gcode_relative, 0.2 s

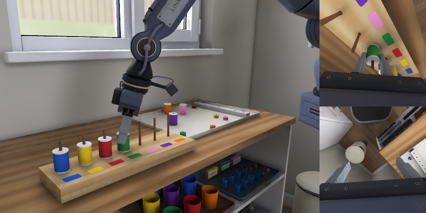R 377 -9 292, 0 0 -100, 0 100 0, 110. L 86 708 70, 1 26 -97, -100 6 0, 30. Base. Camera -527 665 289, 97 -8 -23, -8 -100 0

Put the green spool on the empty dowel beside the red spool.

T2 G91 G1 X0.3 Y0.1 Z-2.2 A0.0 B0.0 C0.0 S25.9
